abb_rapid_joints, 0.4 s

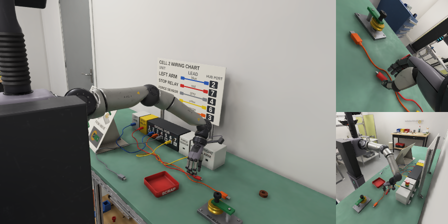R joints 139 83 -86 51 16 -81 148, -92 -587 37, -11 -2 -99, -28 96 1, 26, tips 12 20 104, 18 59 106, 4 59 105, -11 59 102. Torso joints 822. Base. Camera -658 47 585, 74 -60 -32, -62 -79 4
MoveAbsJ [139.2,82.8,-86.1,51.3,16.0,-81.4,147.6], vmax, fine, tool0;
g_MoveTo 26.0;
Set_thumb [12.4,20.2,104.4];
Set_index [17.9,58.8,105.7];
Set_middle [3.5,58.6,105.1];
Set_ring [-10.6,59.0,102.3];
Set_torso [822.2];
Set_base [0.0,0.0,0.0];

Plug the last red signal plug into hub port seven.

MoveAbsJ [140.1,87.4,-82.7,46.2,12.4,-80.9,150.6], vmax, fine, tool0;
Set_thumb [11.7,20.7,104.4];
Set_index [17.1,59.1,105.7];
Set_middle [3.6,58.6,105.1];
Set_ring [-10.5,59.4,102.3];
Set_base [-0.1,0.1,0.0];
